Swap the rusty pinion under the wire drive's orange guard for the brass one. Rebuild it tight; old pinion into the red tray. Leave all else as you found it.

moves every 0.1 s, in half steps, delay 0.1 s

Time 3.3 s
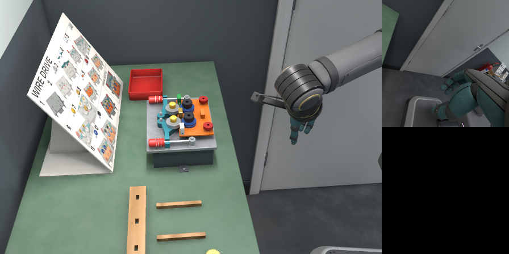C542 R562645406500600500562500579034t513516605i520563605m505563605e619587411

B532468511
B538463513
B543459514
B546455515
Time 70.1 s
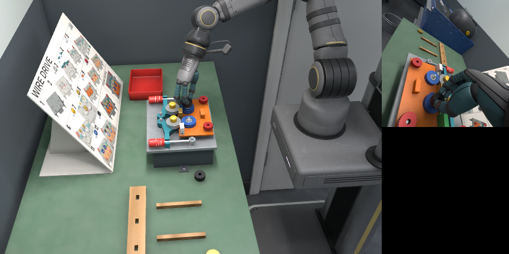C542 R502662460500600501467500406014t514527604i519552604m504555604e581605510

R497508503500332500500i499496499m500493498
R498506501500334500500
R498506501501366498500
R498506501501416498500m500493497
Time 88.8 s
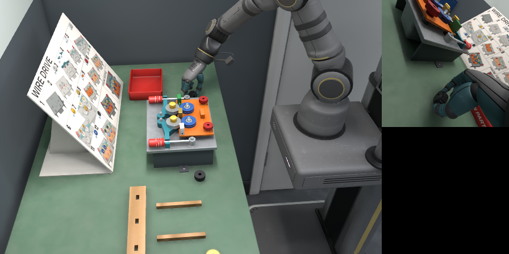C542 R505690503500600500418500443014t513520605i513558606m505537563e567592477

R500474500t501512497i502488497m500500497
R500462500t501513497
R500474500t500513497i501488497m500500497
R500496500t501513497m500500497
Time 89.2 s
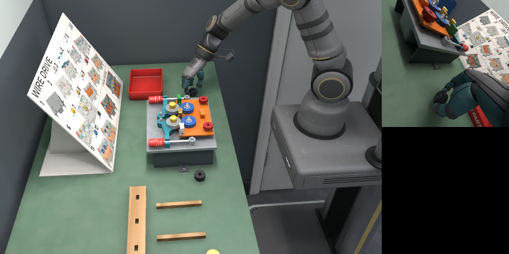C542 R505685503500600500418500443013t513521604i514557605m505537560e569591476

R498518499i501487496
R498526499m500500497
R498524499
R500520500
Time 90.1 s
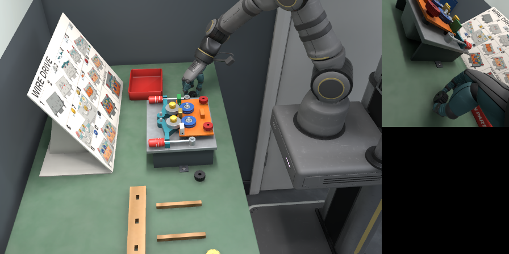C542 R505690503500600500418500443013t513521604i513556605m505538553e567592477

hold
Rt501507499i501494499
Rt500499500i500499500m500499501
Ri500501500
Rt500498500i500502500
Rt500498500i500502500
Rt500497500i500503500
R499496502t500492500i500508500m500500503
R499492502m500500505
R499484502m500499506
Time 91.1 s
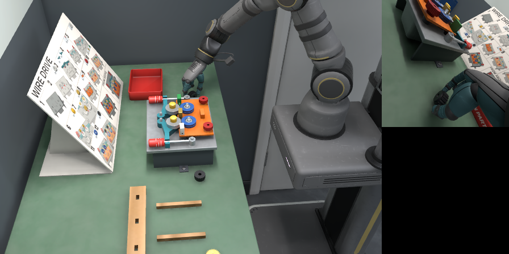C542 R505690503500600500418500443022t513515604i513563605m505537555e567592477

R498478499m500500505
R498470499i500501500m500500504
R498464499
R500464500
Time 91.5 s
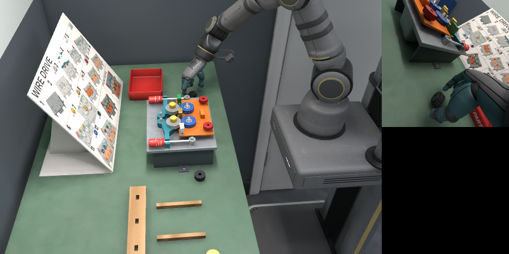C542 R505686503500600500418500443028t513511604i513567605m505536561e569591476

R500468500
R500478500
hold
hold
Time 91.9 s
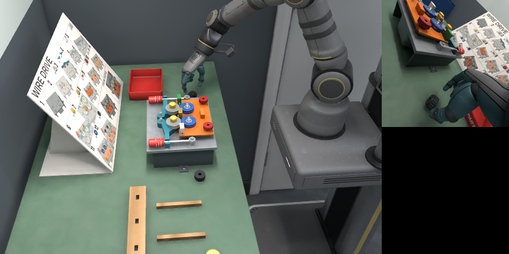C542 R505682503500600500418500443028t513511604i513567605m505536562e571590476

hold
hold
R496502505486500490500t500501500
R491508510470500479500t500505500i500495500
R487512515453500468500t500502500i500499500
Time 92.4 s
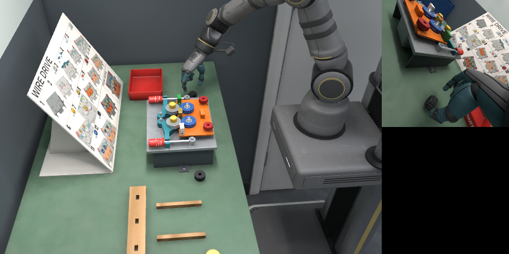C542 R505681503502600497418500443028t513511604i513567605m505536562e568591477

R486516519444500462500t500505500i500495500
R486518521439500458500t500499500i500501500
R488522522438500456500t500499500
R492526514444500462500
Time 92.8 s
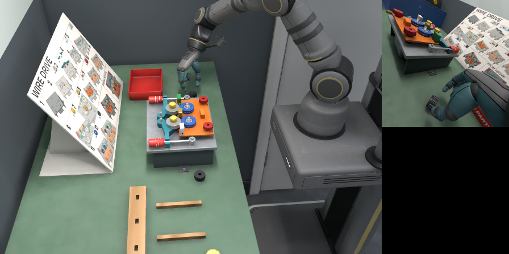C542 R504683505521593469418500443023t513514604i513564605m505536562e556604487

R498528508455500469500
R506532493470500479500
R511534484482500489500
R511526484
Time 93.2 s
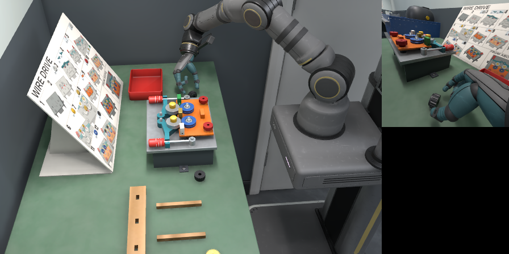C542 R504687505536578449418500443025t513513604i513565605m505536562e551615494

hold
hold
hold
hold
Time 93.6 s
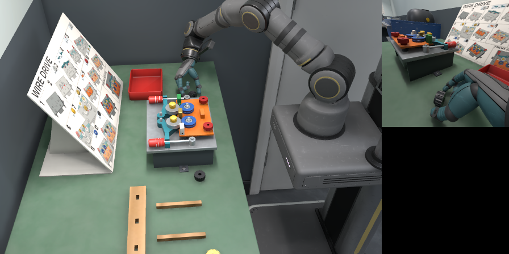C542 R505690503536577447418500443025t513513604i513565605m505536562e550615494

hold
Rt500505500i500495500
hold
Rt500505500i500495500
Rt500504500i500495500
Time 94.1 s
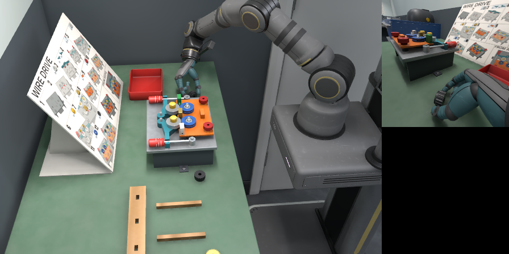C542 R505690503536577447418500443019t513517604i513561605m505536562e550615494

Rt500504500i500495500
Rt500504500i500495500
Rt500504500i500495500
Rt500503499i500496499
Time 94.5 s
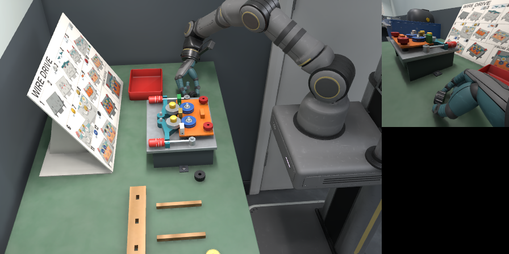C542 R505690503536577447418500443014t513520605i513558606m505536562e550615494

R499488502503500503500t501508498i501491497m500500498
R501476504508498508500t501513497i502487496m500500497
R502472509519496520500
R503478513530494533500t501514497i502487497m500500497
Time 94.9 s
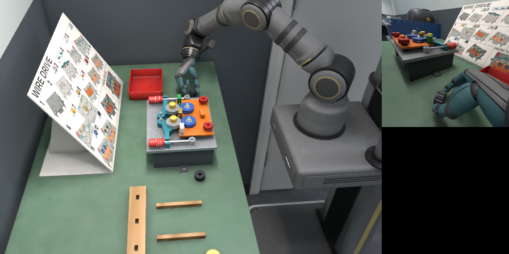C542 R505688504534580450418499442013t513520604i513556605m505536560e552612493

R503486518540492542500m500500497
R503492519547488548500
R505494520553488550500
R504496522554486550500i501487496m500500497
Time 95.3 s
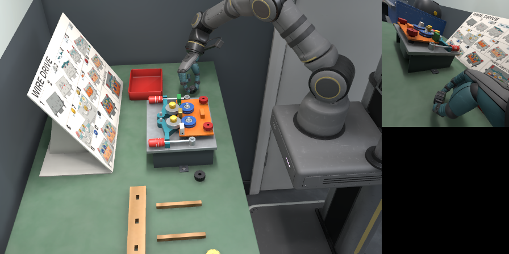C542 R505687507514595472422493437013t513521605i514556606m505536557e558603488

R506496522554486550500
R506498522555486549500
R506498522557488547500
R505500520558488545500t501514496m500501499
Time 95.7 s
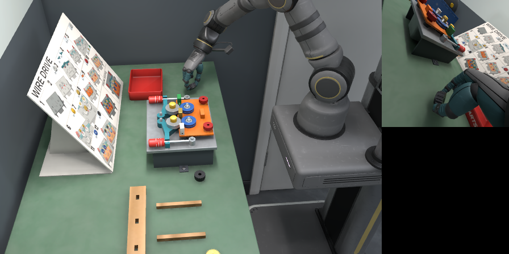C542 R505687512489599501429492430013t513520605i513556605m505536554e566595484

R505502520557488543500
R505506518552488537500
R504518514540492528500
R504526509526494518500
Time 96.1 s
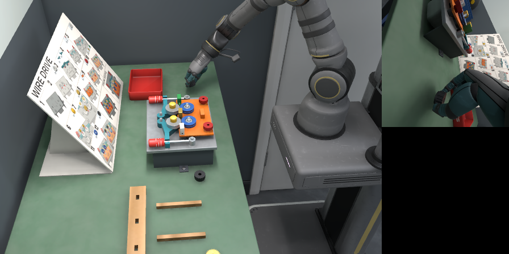C542 R505687515467591526434498425013t513521604i513556605m505537553e572591481

R500526506514498510500
R499520502
R499514502503500503500
R500510500
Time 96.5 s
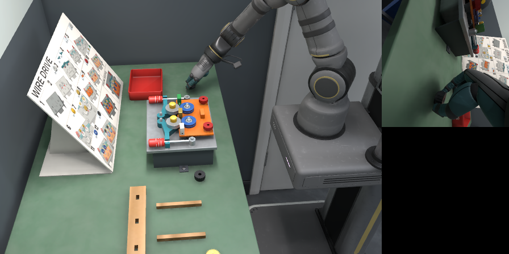C542 R505690516463588531435500424013t513521604i513556605m505537553e571591482

hold
hold
hold
hold
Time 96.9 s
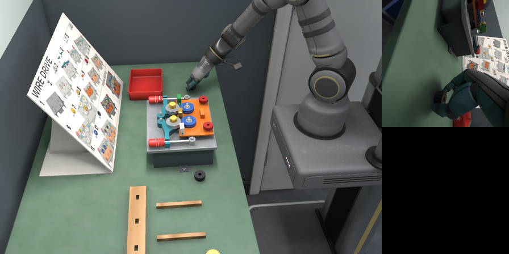C542 R505691516463587532435500424013t513521604i513556605m505537553e571591483

R498500501
hold
hold
hold
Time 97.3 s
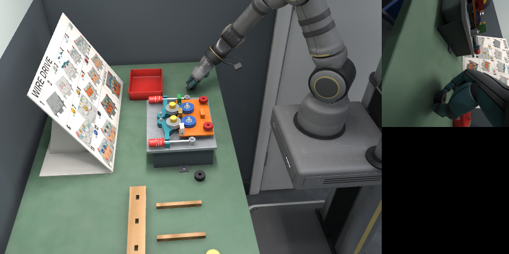C542 R505691516463587532435500424013t513521604i513556605m505537553e571591482

R498502501t500508498i501492498
R498504501t500501500i500499500
Rt500499500i500501500
Rt500499500i500502500
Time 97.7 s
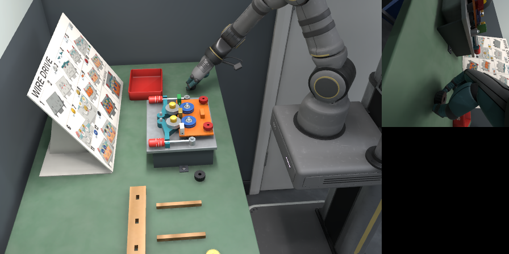C542 R505691516463587532435500424015t513519604i513557606m505537553e571591483

Rt500498500i500502500
Rt500498500i500502500
R498494499t500493500i500508500m500499503
R498490499t500492500i500509500m500500505
R500482500t500494500m500499506
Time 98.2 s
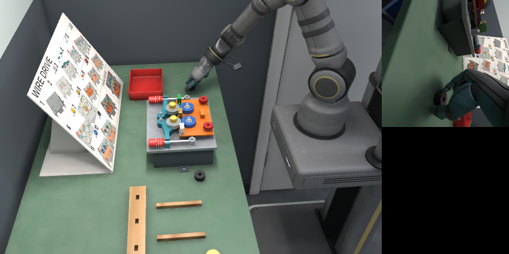C542 R505691516463587532435500424024t512514604i512564606m505537556e571591483

R500476500m500500505
R500466500497500497500m500500504
R498458499492500492500
R496456501483500479500m500500502
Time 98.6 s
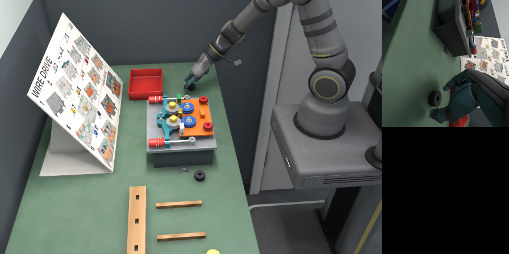C542 R505686516464588530435500424028t512511604i513568606m505537561e573590481

R496462501472500467500
R494466500463500454500
R496472501458500449500
R498476501462500452500
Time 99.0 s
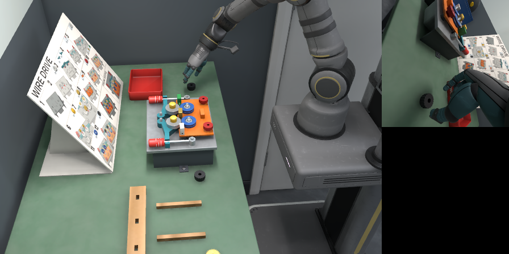C542 R504681516482597514436499423029t512511604i513568606m505537562e570592482

R499482502468500460500
R499488502480500474500
hold
hold
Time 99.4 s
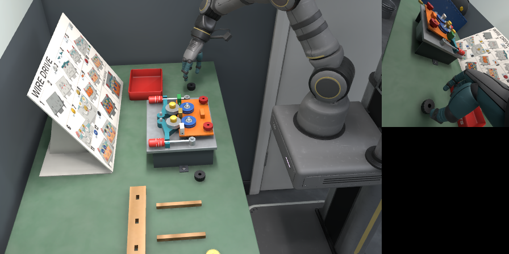C542 R505679515499600501436500424029t512511604i513568606m505537562e565596484

R500500500499500498500
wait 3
Rt500498500i501503500m500500503
Rt500491501i503510501m499504519
Rt500484500i505516500m499519536
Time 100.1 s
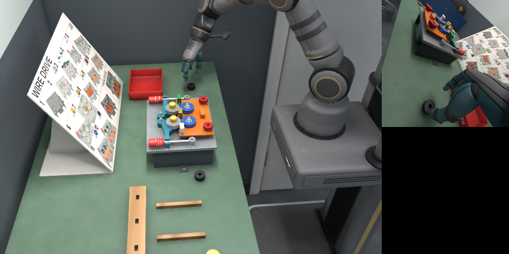C542 R505679515500600500436500424030t512510604i513569606m505536564e564596485

Rt500481499i505516499m499546538
Ri505512498m499549525
Rm502535508
Ri502503499m501517500
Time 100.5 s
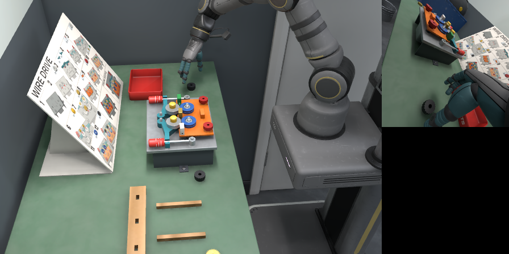C542 R505679515500600500436500424079t512491604i519587605m504579606e564596485

hold
hold
hold
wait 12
R499474498t500506501i500495501m500497500
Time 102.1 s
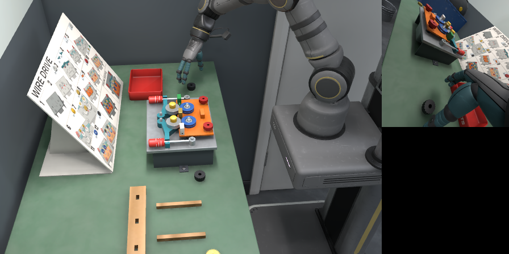C542 R505679515500600500436500424080t512490603i520589604m505589605e564596485

R498450493500498500500t500512501i500489501m500491500
R498436477500492500500t500515501i500485501m500487500
R498438454500482500500t500513500i500488500m500487500
R498452416500468500500t500503500i500499500
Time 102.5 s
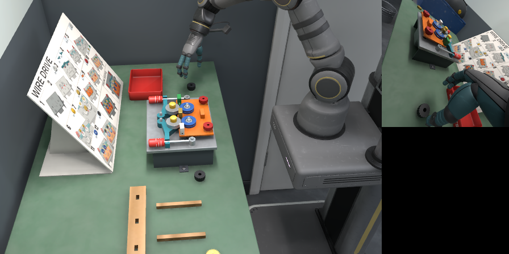C542 R505671513500600500438500421059t512504605i520575605m505577605e567593482

R496464381500456500500t500505500i500498500m500497500
R494472349498444499500i500498500m500498500
R495474331498436499500i500496500m500496500
R494474320498432499500i500499500m500499500
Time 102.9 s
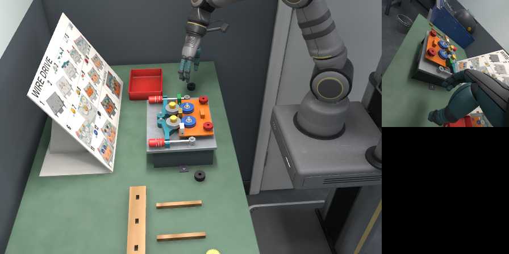C542 R504666492500600500461500408052t512508605i520572605m505573605e571590476

R495474316500430500500t501507500i500498500m500496500
R495476316500430500500t500501500i500499500m500499500
R496478320500432500500t500506500i500496500m500496500
R497484341498440499500t500497500i500499500m501500500
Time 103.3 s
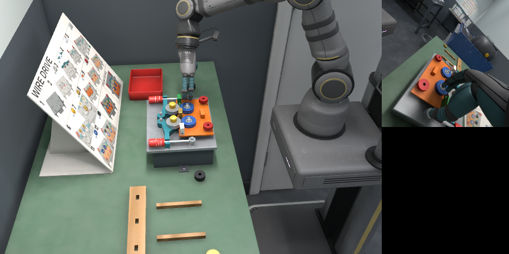C542 R503662464499600501497500400046t513511605i520571605m505570605e571589469

R497492370498450499500
R499514408498466499500
R500534442498478499500
R500546469500488500500
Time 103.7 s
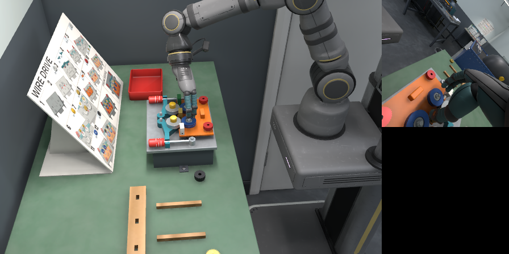C542 R502663447500600500519500402048t513509605i520570605m506570605e568590466

R500546485
R500534494
hold
hold
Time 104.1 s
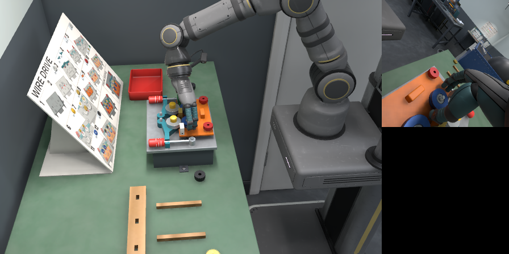C542 R503669445500600500522500402048t513509605i520570605m506570605e565591465

R499502502
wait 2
Rt500505500i500495500m500495500
hold
Ri500495500
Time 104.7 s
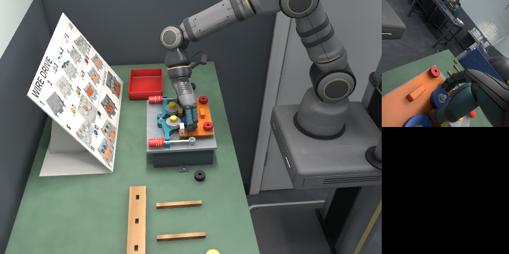C542 R503669445500600500522500402045t513511605i520568605m506568605e565591465

Rt500504500i500495500m500495500
Rt500504500i500495500m500495500
Rt500504500i500495500
Rt500500499i500499500m499500500
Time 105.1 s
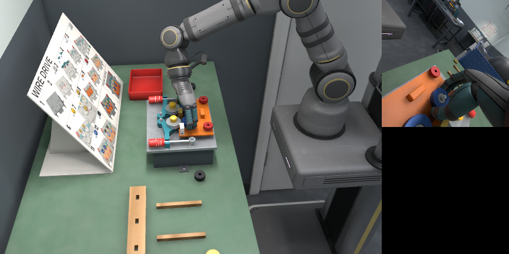C542 R503669445500600500522500402036t513514605i520563606m506563605e565591465

Rt500508498i500496499m499497499
R499494502t501516497i499493498m499494498
R500486500t502522495i499490498m500491497
R498464499t502520496
R499444498500504500500t502520495i499489498m500490497
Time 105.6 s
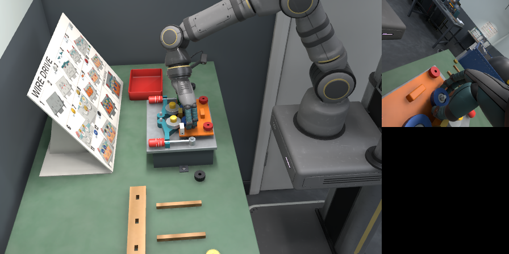C542 R503668445500600500522500402033t513516604i520562605m505562605e566591465

R496436486500514500500
R492444471500530500500t501520495
R483468443500558500500
R476492416500586500500
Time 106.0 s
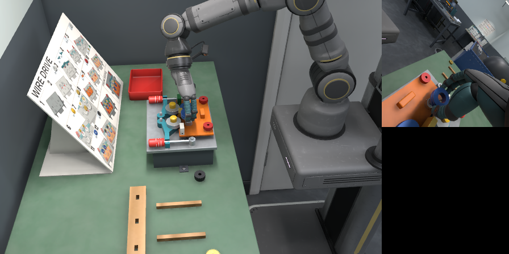C542 R502659442500600501513501401032t513517604i521562605m505562605e570589464

R469512389498614499500
R463528373498632499500
R464546376498630501500
R469566389497614503500
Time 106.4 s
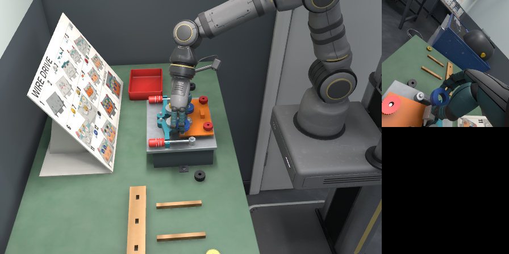C542 R497662426501600502456502410032t513517604i521562605m505562605e577586460

R476594414497586503500
R484618439497560503500
R491624464499534504500
R496614484499518504500
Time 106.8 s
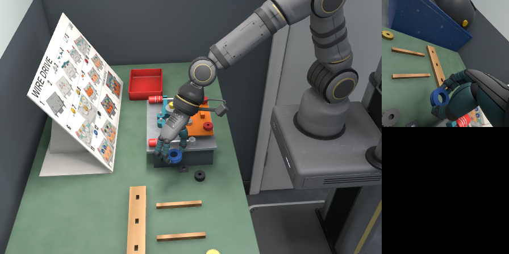C542 R493676413501600500421501439032t513517604i521562605m505562605e573588454

R499588496
R499560502
R501536502
R501522502
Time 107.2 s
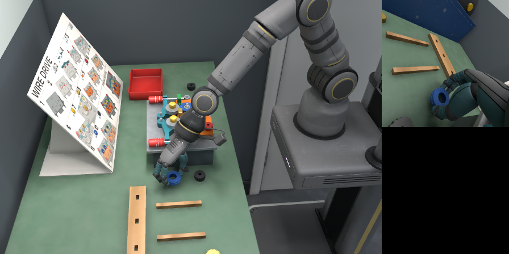C542 R493690411500600500418500443032t513517604i521562605m505562605e566592454

hold
hold
hold
hold
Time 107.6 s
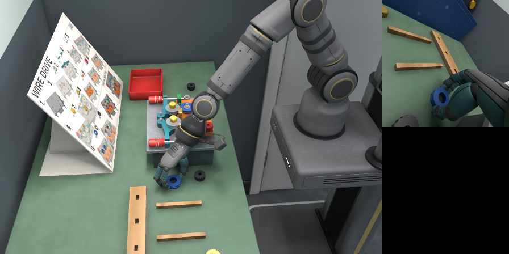C542 R493691411500600500418500443033t513516604i520562605m505562605e565592455

Rt501515497i498491498m500493498
Rt500505499i499497499m500498499
Rt500499500i500501500m500501500
Rt500499500m500501500
Rt500498500i500502500m500502500
Rt500498500i500502500m500502500
R500496500t500494500i500506500m500506500
R498488499t500492500i500507500m500506500
R498466499
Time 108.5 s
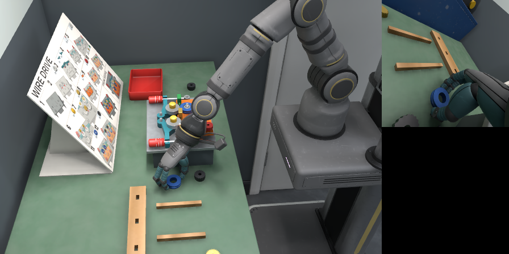C542 R493691411500600500418500443045t512511604i521568605m505568605e565592454

R499438502t500497500i499502500
R500404506500496500500t501500500
R502380515500490500500t500501500
R505374535500478500500
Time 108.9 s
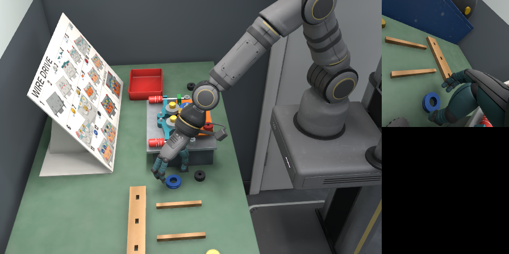C542 R493679412499600500419499442050t513508604i520571605m505570605e573588454

R509384558501462498500
R515406589501440498500
R520426616501418498500e514492533
R523442641500400500500
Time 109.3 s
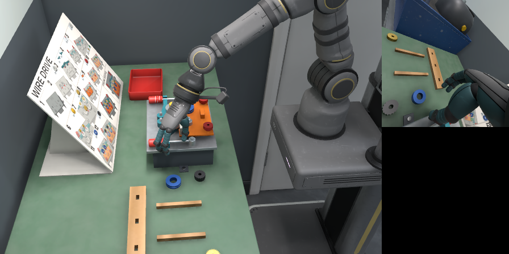C542 R495663423500600501436501423049t513508604i520570605m505570605e579585460

R527454655498388501500
R527466657498388501500
R525476648498396499500
R521496624499414498500
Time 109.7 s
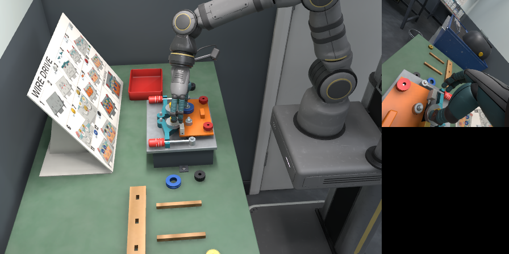C542 R499657446499600501489501401049t513508604i520570605m505570605e573587464

R516518598499432498500
R510544567499454498500
R507562541499470498500
R502564521
